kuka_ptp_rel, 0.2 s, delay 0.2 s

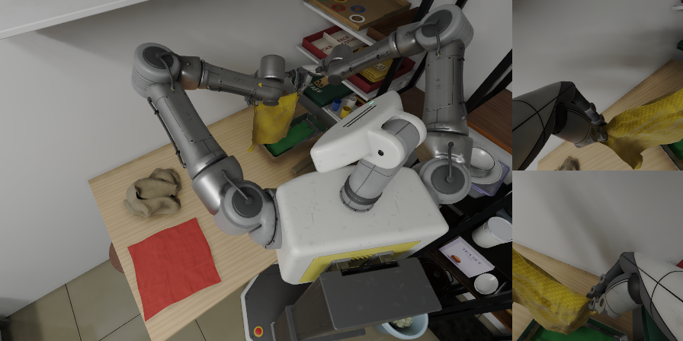R joints 115 44 -134 98 104 -4 49, 727 -91 322, -13 28 -95, 91 41 0, 0, tips 17 43 135, 26 53 136, 7 53 136, -11 51 131. L joints 104 51 -99 122 66 -83 119, 631 111 380, -1 3 -100, -92 -39 0, 0, tips 17 -42 136, 25 -54 136, 7 -54 137, -11 -51 131. Torso joints 842. Base. Camera -163 246 1087, 55 -10 -83, -16 -99 2

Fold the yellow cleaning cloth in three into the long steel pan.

R: PTP_REL {A1 4.59, A2 -3.33, A3 -5.92, A4 0.72, A5 0.44, A6 2.17, A7 1.67}
R: GRIP(0.5)
L: PTP_REL {A1 -0.29, A2 -0.49, A3 0.13, A4 -0.55, A5 -0.50, A6 0.55, A7 -0.36}
